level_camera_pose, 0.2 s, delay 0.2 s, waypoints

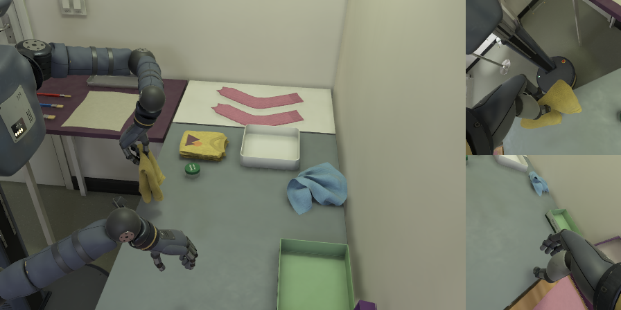R -142 894 736, -1 100 0, 88 1 48, 40, tips 15 19 125, 21 74 125, 4 74 125, -13 75 122, -28 77 109. L -273 850 1109, 24 97 -1, 97 -24 0, 1, tips 14 -35 126, 22 -51 126, 5 -52 126, -13 -47 122, -27 -48 110. Base. Camera 1042, 1 60 80, 100 -1 0
R465723434499600500588501548040t500500500i500500500m500500500r500500500l500500500 L432713527524597499597476500001t500500500i500500500m500500500r500500500l500500500 B500500500

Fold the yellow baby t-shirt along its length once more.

R464723434499600500588501548040 L433712528521598499598479505000t504470488i498516494m500508496
